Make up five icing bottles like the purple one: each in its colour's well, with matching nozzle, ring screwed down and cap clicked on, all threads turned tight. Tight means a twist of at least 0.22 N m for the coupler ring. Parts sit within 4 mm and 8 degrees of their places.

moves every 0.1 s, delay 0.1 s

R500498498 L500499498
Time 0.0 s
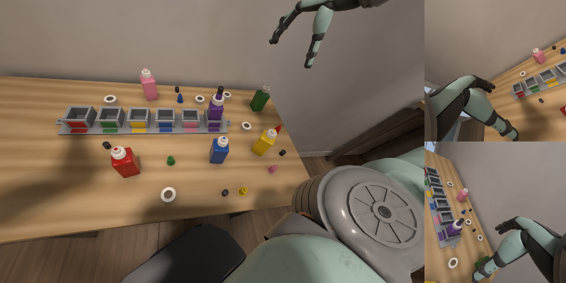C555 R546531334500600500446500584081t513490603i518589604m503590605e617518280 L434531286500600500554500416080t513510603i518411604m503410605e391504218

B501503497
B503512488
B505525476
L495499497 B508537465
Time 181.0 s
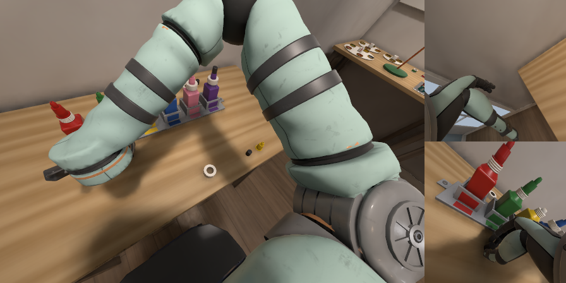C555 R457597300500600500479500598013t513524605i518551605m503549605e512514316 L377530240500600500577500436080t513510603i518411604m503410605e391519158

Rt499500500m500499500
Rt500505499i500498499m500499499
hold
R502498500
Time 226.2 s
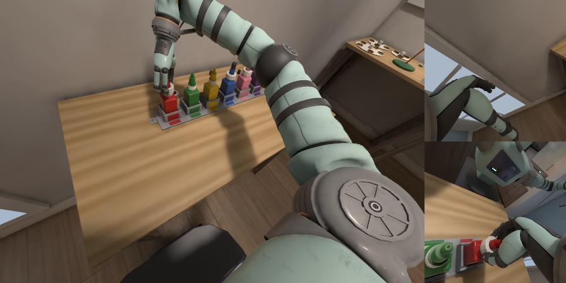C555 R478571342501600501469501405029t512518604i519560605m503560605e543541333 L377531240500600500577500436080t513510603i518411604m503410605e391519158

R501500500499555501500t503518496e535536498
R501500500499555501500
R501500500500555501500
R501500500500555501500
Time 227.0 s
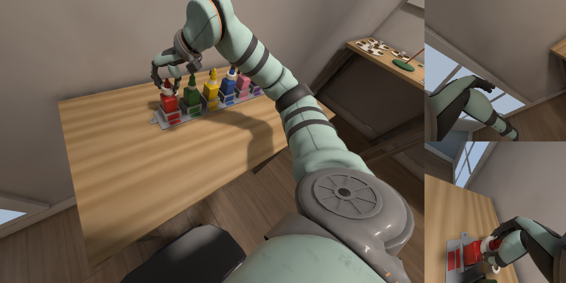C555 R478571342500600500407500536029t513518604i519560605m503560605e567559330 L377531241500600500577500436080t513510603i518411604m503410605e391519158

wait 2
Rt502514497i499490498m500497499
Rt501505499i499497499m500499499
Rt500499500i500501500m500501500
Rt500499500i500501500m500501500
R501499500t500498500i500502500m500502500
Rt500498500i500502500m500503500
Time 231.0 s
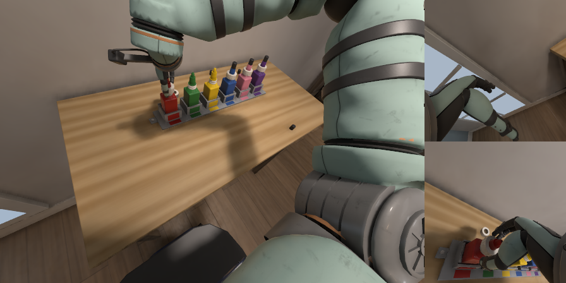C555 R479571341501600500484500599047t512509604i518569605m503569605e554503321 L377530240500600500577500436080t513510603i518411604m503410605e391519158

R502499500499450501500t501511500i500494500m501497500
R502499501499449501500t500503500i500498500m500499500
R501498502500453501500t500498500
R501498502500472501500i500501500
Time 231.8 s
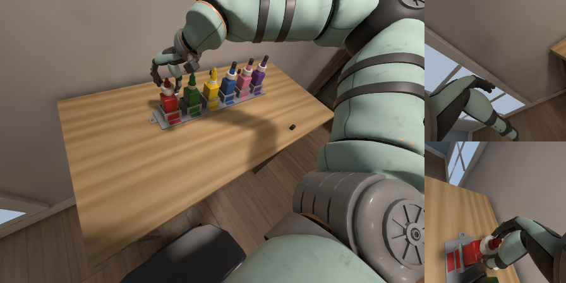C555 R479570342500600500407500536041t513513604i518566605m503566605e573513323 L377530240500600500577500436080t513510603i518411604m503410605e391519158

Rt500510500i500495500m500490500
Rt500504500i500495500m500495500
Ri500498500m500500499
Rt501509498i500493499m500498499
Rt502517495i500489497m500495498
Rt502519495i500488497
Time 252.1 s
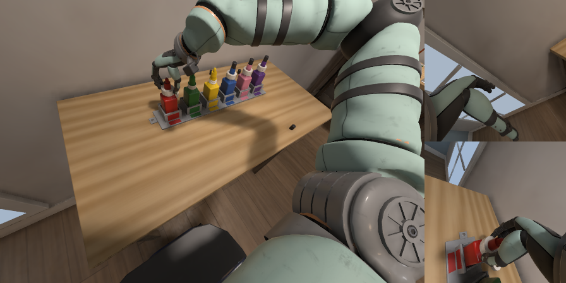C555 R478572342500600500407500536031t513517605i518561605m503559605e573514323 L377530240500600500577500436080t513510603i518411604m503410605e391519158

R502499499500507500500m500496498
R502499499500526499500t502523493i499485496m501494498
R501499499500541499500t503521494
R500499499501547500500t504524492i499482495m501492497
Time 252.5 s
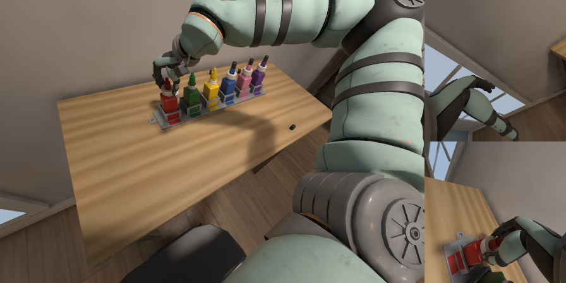C555 R479572341500600499425501566028t512519604i518561605m504560605e569512323 L377530240500600500577500436080t513510603i518411604m503410605e391519158

R500499499501548500500t504527491i499480494m500491497
R501499499500549500500t505530489i499479493m500490497
R501499499500544500500
R501499499501531499500i499479493
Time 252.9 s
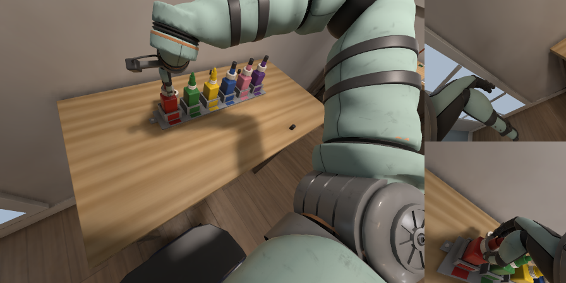C555 R479572341499600499485501599028t512520604i518560605m503559605e555506323 L377530240500600500577500436080t513510603i518411604m503410605e391519158

R502498499501521499500
R502498499500518500500
R502499499500518500500
R502499499500517500500
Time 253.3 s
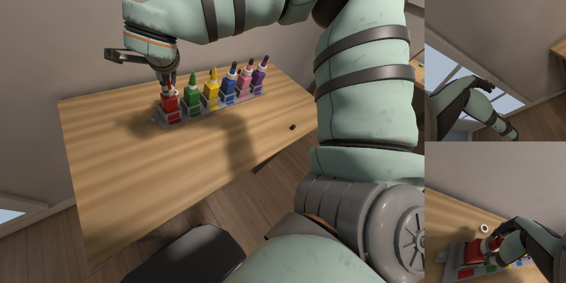C555 R479572341500600500515500599027t509520604i519560605m504560605e547505322 L377530240500600500577500436080t513510603i518411604m503410605e391519158

R503499499500517500500t509530488m500489496
R503499499500518499500
R503499498500518499500
R503499498500517500500t513530488
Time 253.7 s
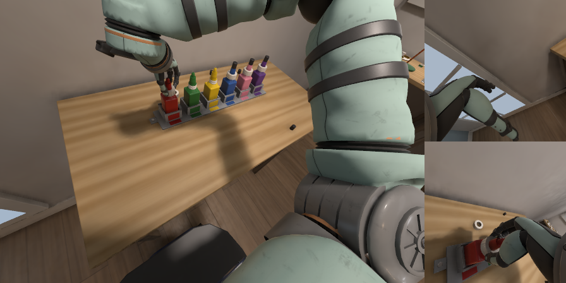C555 R479572341500600500536500593027t507520604i520559605m504560605e542504322 L377530240500600500577500436080t513510603i518411604m503410605e391519158

R503498499500515500500
R503498499499509500500
Rt516529488i496479493
hold
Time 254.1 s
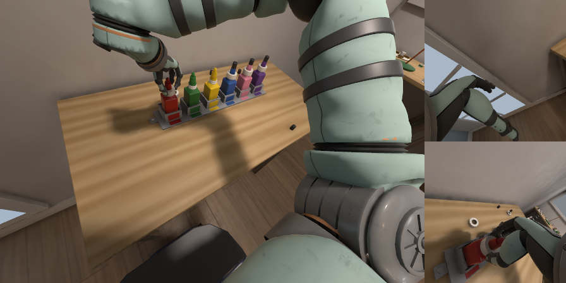C555 R479572341500600500551500586026t506521604i521559605m503560605e538504321 L377530240500600500577500436080t513510603i518411604m503410605e391519157

hold
Rt511519495i497487496m500494498
Rt502503500i500497500m500499500
Rt500499500i501500500m500501500
Rt500499500i500501500m500502500
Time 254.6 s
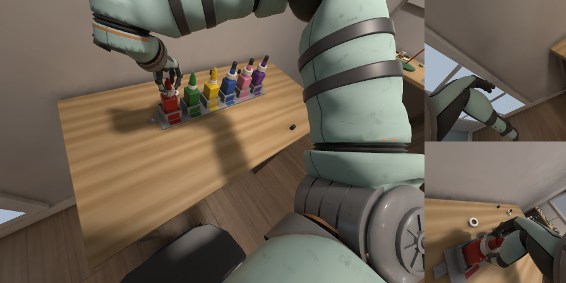C555 R479572341500600500551500586029t506519604i521561606m503560605e538504321 L377530240500600500577500436080t513510603i518411604m503410605e391519157

Rt500499500i499502500m500502500
Rt501498500i499502500m500503500
Rt503491500i499507500m500507500
Rt505490500i499510499m500508500
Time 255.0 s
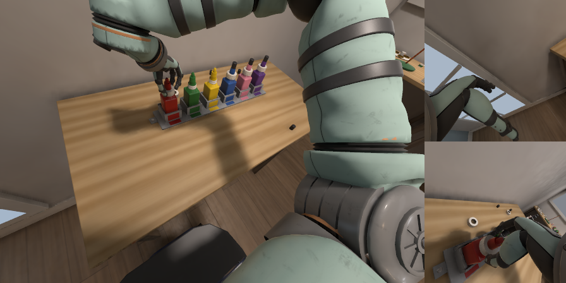C555 R479572341500600500552500586036t507516604i521564606m503564605e538504321 L377530240500600500577500436080t513510603i518411604m503410605e391519158

Rt505493500i498507499m500505500
Ri498501500
Rt502499500
hold
Ri499499500
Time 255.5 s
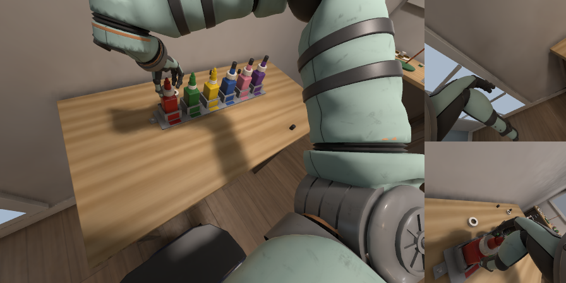C555 R479572341500600500552500586048t512509604i518569605m503569605e538504321 L377530240500600500577500436080t513510603i518411604m503410605e391519158

Rt501500501
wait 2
R502488500
R502476502501501501500
R501469506
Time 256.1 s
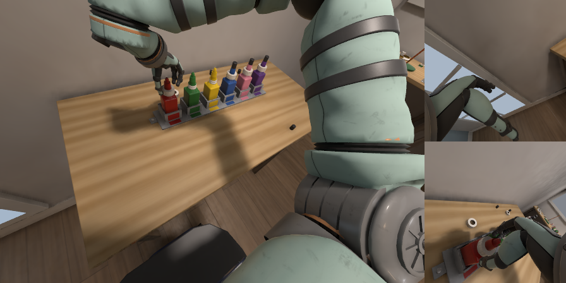C555 R479567342499600500552500585047t513509605i518569605m503569605e539501319 L377530240500600500577500436080t513510603i518411604m503410605e391519158

R501468511500502500500
R500481520500504500500
R500498527500506500500
R500515532500507500500
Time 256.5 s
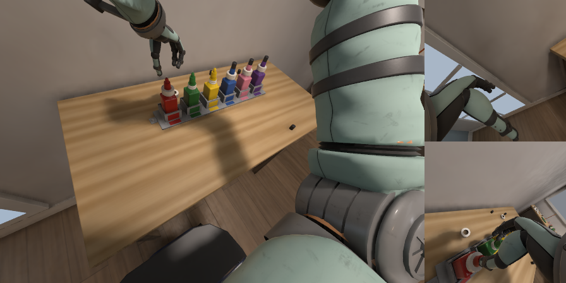C555 R479560350500600500557500582047t513509605i518569605m503569605e538500318 L377530240500600500577500436080t513510603i518411604m503410605e391519158

R499528534501507500500
R499535532501507500500
R500539527501506500500
R501541520501504501500
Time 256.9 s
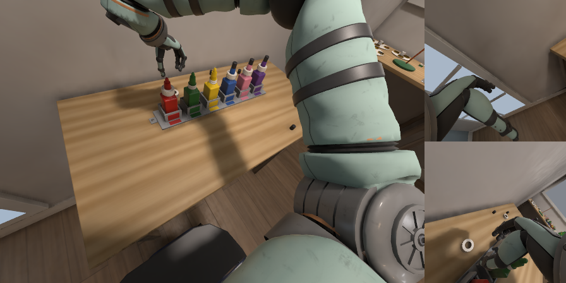C555 R478575364500600500565500576047t513509605i518569605m503569605e531510323 L377530240500600500577500436080t513510603i518411604m503410605e391519157

R501540514501502501500
R501532507
R501522502500501500500
R501510500
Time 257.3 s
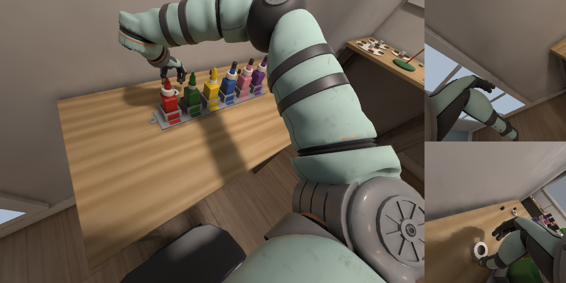C555 R478589368500600500567500574047t513509605i518569605m503569605e528520325 L377530240500600500577500436080t513510603i518411604m503410605e391519157

R502502499
R502499499
hold
R501500500
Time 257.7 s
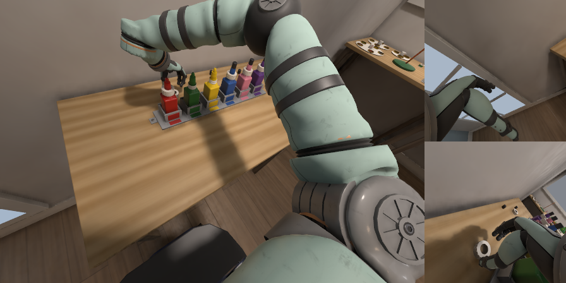C555 R478590368500600500567500574047t513509605i518569605m503569605e528520326 L377530240500600500577500436080t513510603i518411604m503410605e391519158

R501507499
R500514499500500501500t500502500i500497500m500497500
R500515500t500507500i500492500m500492500
R501513500t500511500i500488500m500488500
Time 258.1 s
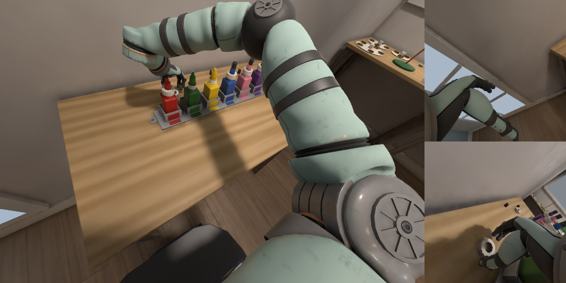C555 R477596368499600500568500574042t513511605i518566605m503566605e528524326 L377530240500600500577500436080t513510603i518411604m503410605e391519158

R501507499t500511500i500490500m500490500
Rt500505500i500495500m500495500
Rt500504499i500498500m501500500
Rt501512497i500494498m501498499
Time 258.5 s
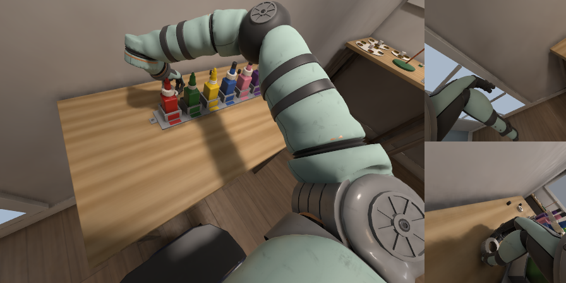C555 R477598368499600500567500574031t513516605i518559606m503559606e527525327 L377530240500600500577500436080t513510603i518411604m503410605e391519158

Rt502519495i499489497m501495498
Rt502520495i499488497m500494498
R502499500t501520495i499487497m500492498
hold
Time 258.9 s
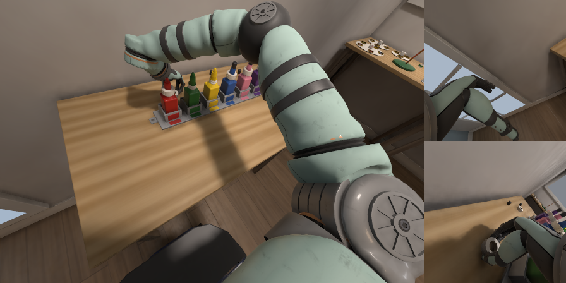C555 R477598368499600500567500574029t513518605i518559605m503560605e527525327 L377530240500600500577500436080t513510603i518411604m503410605e391519158

R502497499t501514497i500491498m500494498
R502488499500499500500
R502475499500498500500
R504462497500495500500
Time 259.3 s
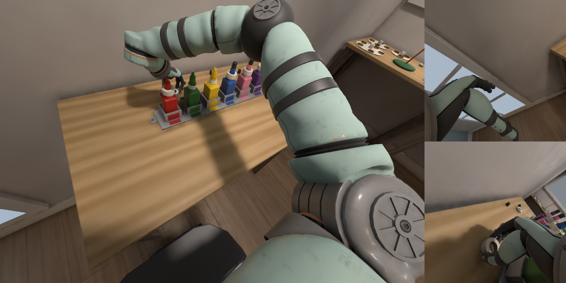C555 R478594368500600500567500575029t513517605i518558605m503559605e528523326 L377530240500600500577500436080t513510603i518411604m503410605e391519157

R507454494500491500500
R509455492500487499500t501515497
R511459491500485499500t501517496i499490497m501494498
R512465491500483500500t501519495i499489497m501493498
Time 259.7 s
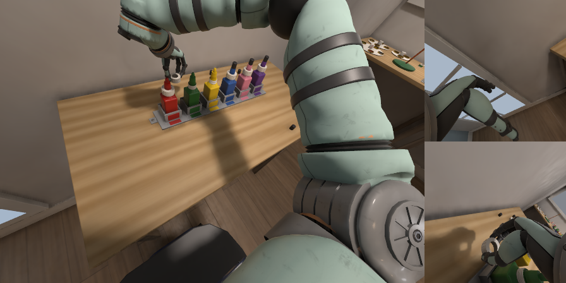C555 R481574365500600501551499586029t513517605i518558605m503559605e538509324 L377530240500600500577500436080t513510603i518411604m503410605e391519158

R512471491500482500500t501520495i499488497
R512476491500483500500
R512478490499483500500
R511480490499483500500
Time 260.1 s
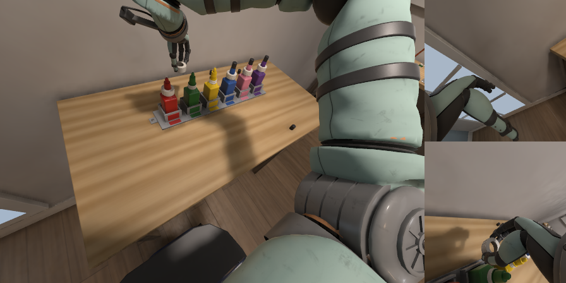C555 R486563361500600500526500596028t513518605i518558605m503559605e552503321 L377530240500600500577500436080t513510603i518411604m503410605e391519158

R511482491500483500500
R512484491500482500500
R512485490500482500500
R512487490500483500500
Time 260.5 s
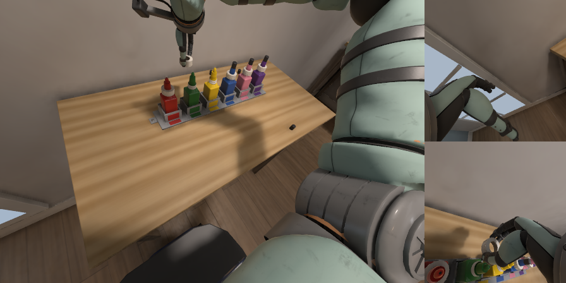C555 R490556357500600501499499600028t513518605i518558605m503559605e564501319 L377530240500600500577500436080t513510603i518411604m503410605e391519158

R511489490500483500500
R510494491499484500500t502517496i499490497
R510500492499486500500t501514497i499492498m500494498
R508507494500490500500
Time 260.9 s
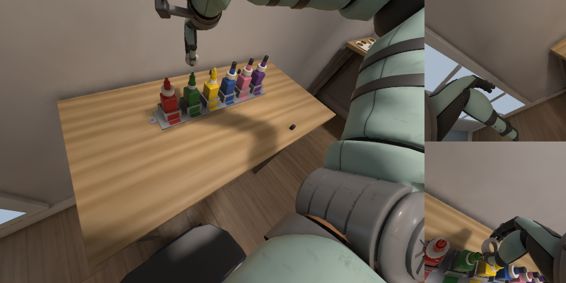C555 R494554353500600500477499597029t513517605i518558605m503559605e573503317 L377530240500600500577500436080t513510603i518411604m503410605e391519158

R505510496500494500500
R502507498499497500500
hold
hold
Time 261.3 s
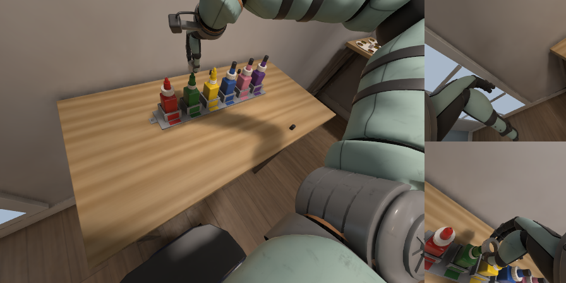C555 R495557352500600500469500595029t513517605i518558605m503559605e577506317 L377530240500600500577500436080t513510603i518411604m503410605e391519158

hold
R500504500
R498511500500501499500
R498514500
R500514500
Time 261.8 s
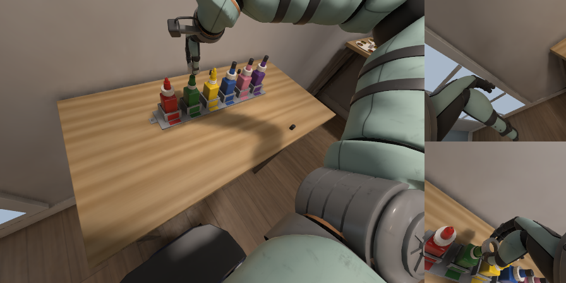C555 R494561352501600500470500595029t513517605i518558605m503559605e575506319 L377530240500600500577500436080t513510603i518411604m503410605e391519158

R501514499
R501513499
R501512499
R501510499
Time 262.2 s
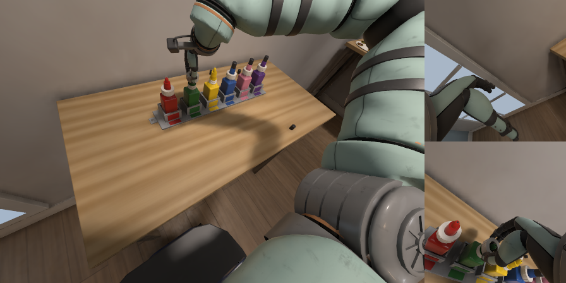C555 R494567352501600500470500595029t513517605i518558605m503559605e575508320 L377530240500600500577500436080t513510603i518411604m503410605e391519158

R501506499
hold
Rt501515497i499491498
Rt501517496i499490497m501493498
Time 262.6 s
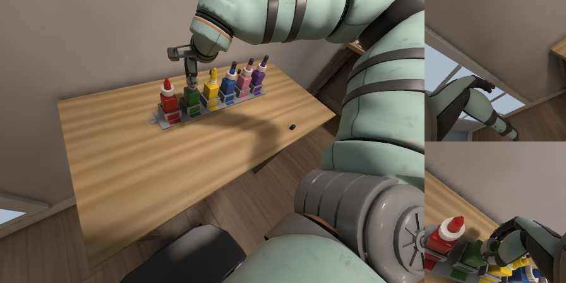C555 R494570352501600500470500595028t513518605i518558605m503559605e574509320 L377530240500600500577500436080t513510603i518411604m503410605e391519158

Rt501520495i499488497m501492498
Re500505503
Re501509504
R502500500500505500500
R502500501500523500500t501516496i500490497m501493498
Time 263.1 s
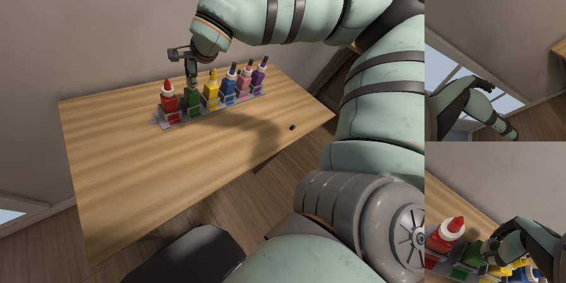C555 R494570352501600500470500595028t513518605i517558605m503559605e575511321 L377531240500600500577500436080t513510603i518411604m503410605e391519158

R501500501500542500500t501518495i500489497m501492497
R501500501500550500500t501519495
R502500501501551500500
R503500500501551500500t502520495
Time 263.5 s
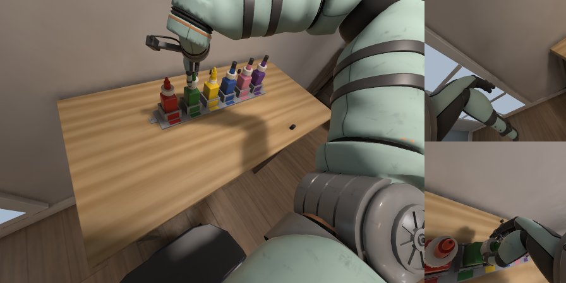C555 R495570353500600500531501595028t512518604i519557605m504559605e558507323 L377530240500600500577500436080t513510603i518411604m503410605e391519158

R503499500500552500500
R503500500500552499500
R503500499500551499500
R503500499500551500500
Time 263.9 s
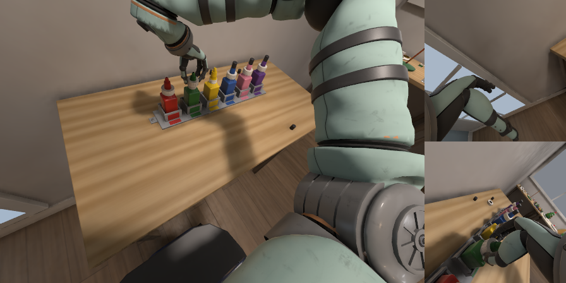C555 R495570353500600500589500546028t512518604i519557605m504559605e542507323 L377530240500600500577500436080t513510603i518411604m503410605e391519158

R503500499501551500500
R503500498501551500500
R503500498500551500500e489519507
R503500498500551500500
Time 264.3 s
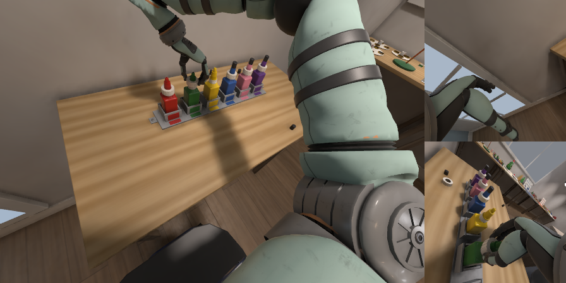C555 R496570353500600501598500480028t512518604i519557605m504559605e536510324 L377530240500600500577500436080t513510603i518411604m503410605e391519158

R502500498500551500500
R502500498500551501500
R502500497500551501500e524535515
R502500497499551500500t503520495
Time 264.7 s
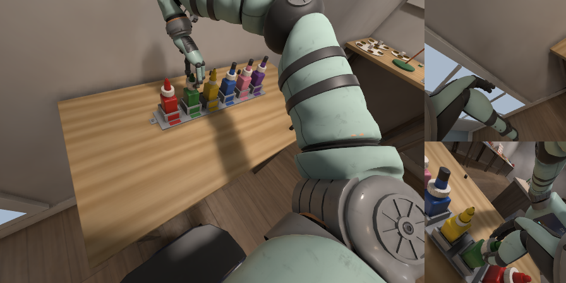C555 R496571353500600501548501412028t512518604i519557605m504559605e542524330 L377531240500600500577500436080t513510603i518411604m503410605e391519158

R502500498499551500500
R501500498500551501500
R500500498500552501500
R500500499500552501500
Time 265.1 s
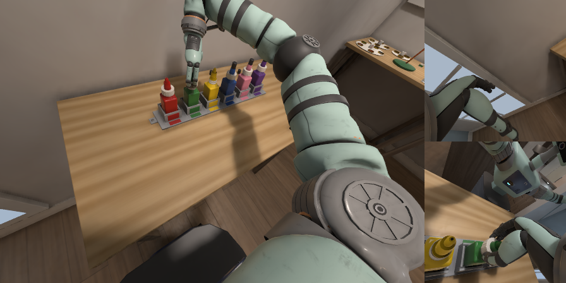C555 R496571352501600501473501404028t513518604i519557605m504559605e558541332 L377530240500600500577500436080t513510603i518411604m503410605e391519158

R500500499500552501500
R499499499500551501500e532531492
R499499500500551501500
R499499500500552501500
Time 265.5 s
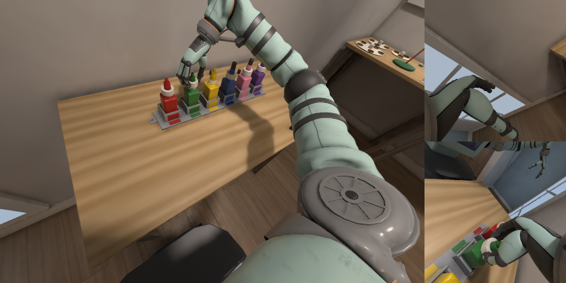C555 R496570351501600501413501450028t513518604i519557605m504559605e573554329 L377530240500600500577500436080t513510603i518411604m503410605e391519158

R499499500500552501500
R500500500500551501500e515511492
R500499500501546501500
R500499500501527501500
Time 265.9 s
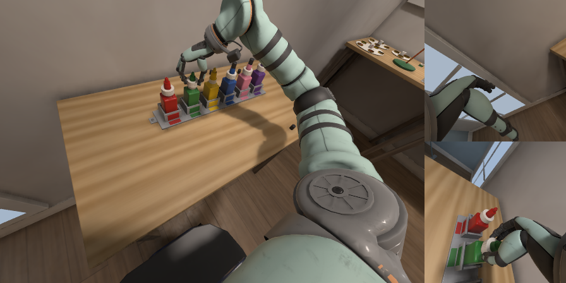C555 R495571352501600500401501516028t513518604i519557605m504559605e579558326 L377530240500600500577500436080t513510603i518411604m503410605e391519158

R500499500500509501500
Rt503517496i498491497m500493498
Rt503519495i498489497
Rt502514497i499492498m500494499
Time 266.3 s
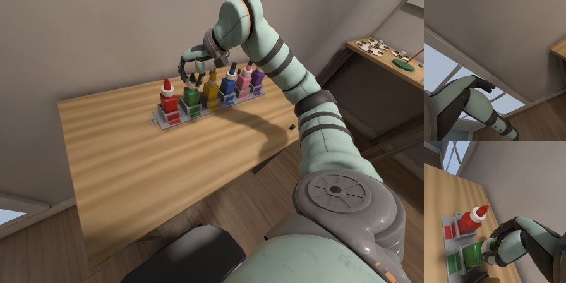C555 R495571352500600500408500540028t513518605i518557605m503559605e580558326 L377531241500600500577500436080t513510603i518411604m503410605e391519158

Rt500504500i500497500m500498500
Rt499499500i501500500m501501500
Rt499499500i501501500m501502500
Rt499499500i500502500
Rt499498500i500502500m500503500
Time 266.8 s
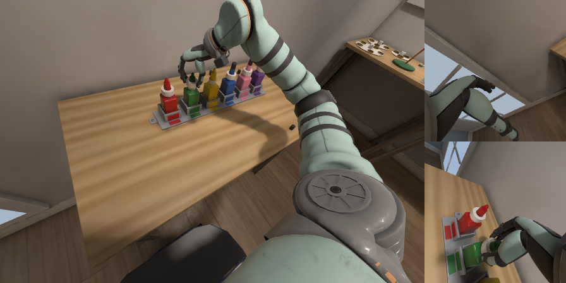C555 R495571352500600500408500540032t514516605i519559605m504561605e580558326 L377531241500600500577500436080t513510603i518411604m503410605e391519158

Rt499496500i500504500m500504500
hold
Rt500498500i500504500m500501500
Rt500500499i499502500
R501499499500495500500t500499500i499504500m500502500
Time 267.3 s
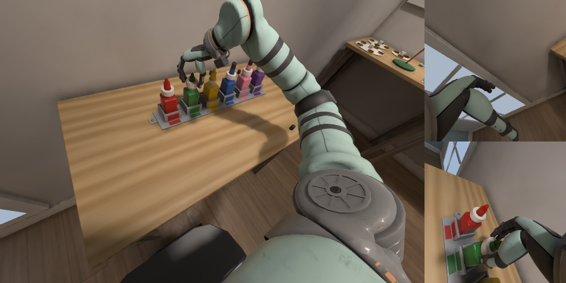C555 R495571352500600500408500540040t513512605i519564605m504565605e580558326 L377531240500600500577500436080t513510603i518411604m503410605e391519158

R501499499500475500500t500497500i499505500m500504500
R501499500500456500500m500504500
R501498500500448500500
R501498500500447500500
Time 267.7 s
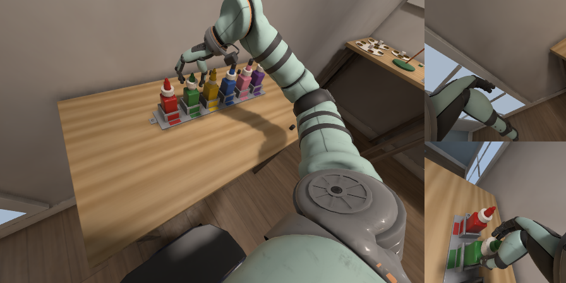C555 R495571352501600500400501495046t513510605i518569605m504568605e576556328 L377531241500600500577500436080t513510603i518411604m503410605e391519158

R501498500500447500500
R501499499501447500500
R500498499501446500500
R500498499500446500500
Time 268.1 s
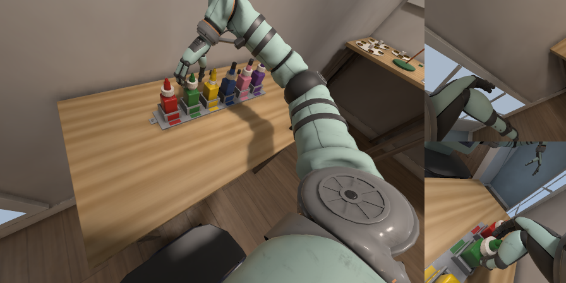C555 R495571352501600500435501424047t513510605i518569605m504569605e562545332 L377531240500600500577500436080t513510603i518411604m503410605e391519157

R500498499500447500500
R501498499501447500500
R500498499501446500500
R500499499501446500500e457455486
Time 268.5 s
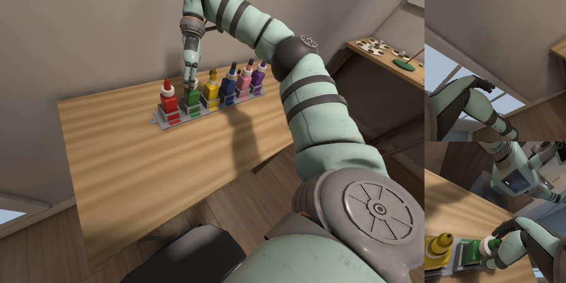C555 R495571352500600500511500401047t513510605i518569605m504569605e544528331 L377531240500600500577500436080t513510603i518411604m503410605e391519157

R502498499501447500500e463457483
R503498500501446499500
R503499500501446499500
R503500499501446499500
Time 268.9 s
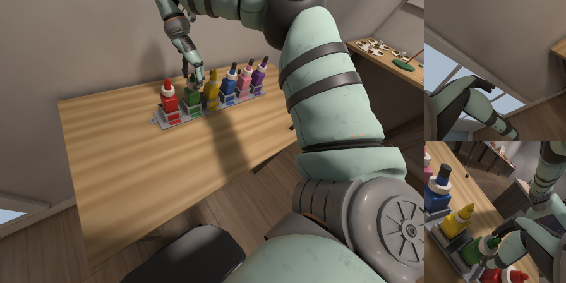C555 R495570352500600500580500440047t513510605i518569605m504569605e534513325 L377531240500600500577500436080t513510603i518411604m503410605e391519158

R502500499500446500500
R502500500500447500500
R502499500500447500500
R501498499500447500500
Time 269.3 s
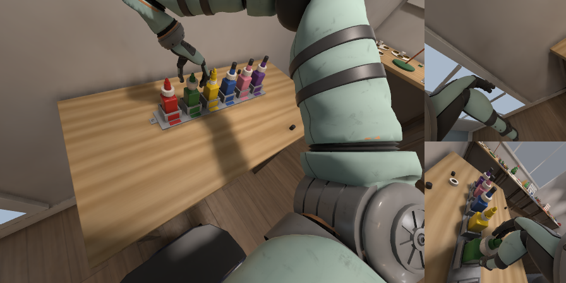C555 R495571352500600500598500518047t513510605i518569605m504569605e539506322 L377531240500600500577500436080t513510603i518411604m503410605e391519158

R501498499500448500500e530496501
R502499499500448500500
R502499500500448500500
R502499500500448501500
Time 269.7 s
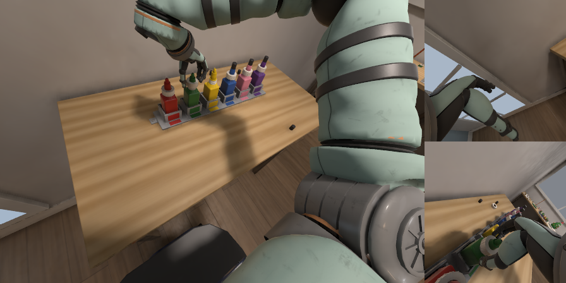C555 R495571352501600500554499584047t513510605i518569605m504569605e555504322 L377531240500600500577500436080t513510603i518411604m503410605e391519158

R502499499499448501500
R502499499499447500500t500503500i500497500m500497500
R502498500500447500500t500505500m500498500
R502499501499448501500t500511498i500494499m500497499
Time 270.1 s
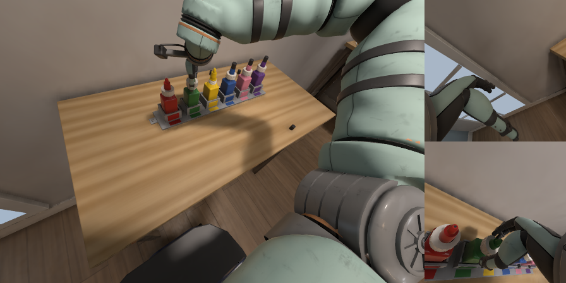C555 R495571352501600500486500599046t513510605i518569605m504568605e571508321 L377531240500600500577500436080t513510603i518411604m503410605e391519158

R502499501499448501500t500503500i500498500m500499500
R502498501499453501500t500498500i500501500
R501498501499473501500i500502500
R501498501499492501500i500501500
